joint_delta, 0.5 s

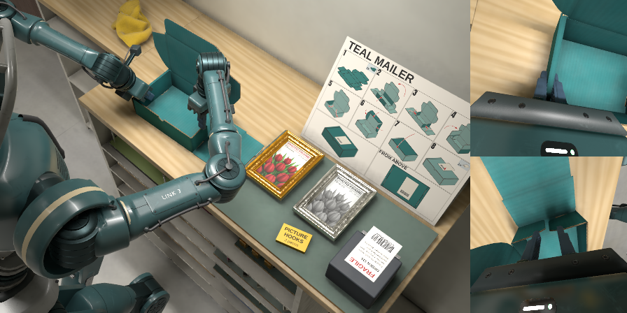R joints 75 18 -74 73 79 -95 143, 531 -70 70, -5 9 -99, -100 2 5, 33. L joints 86 40 -103 111 -128 70 -97, 502 146 39, 48 1 -88, 3 -100 1, 9. Torso joints 341. Base. Camera -59 -721 1124, 42 40 -81, 67 -74 -1

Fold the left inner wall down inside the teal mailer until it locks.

R515494510500509482444469 L498501498493508493490492 T499 B500500500
